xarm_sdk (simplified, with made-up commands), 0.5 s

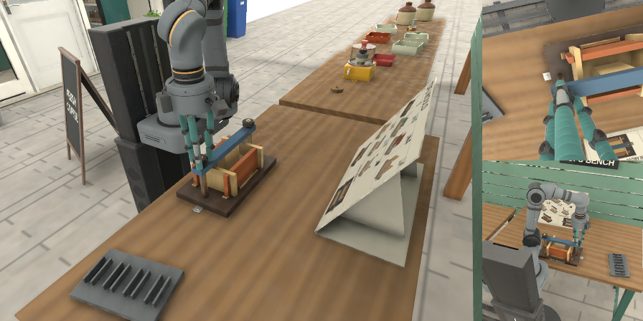R 329 -222 141, 0 0 -100, -51 86 0, 33. Base. Camera 745 -683 546, -45 69 -56, 85 52 -4
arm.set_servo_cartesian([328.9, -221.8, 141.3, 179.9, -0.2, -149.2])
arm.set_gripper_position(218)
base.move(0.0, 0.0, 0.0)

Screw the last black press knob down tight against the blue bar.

arm.set_servo_cartesian([329.0, -221.9, 141.2, 179.7, 0.6, -208.6])
arm.set_gripper_position(148)
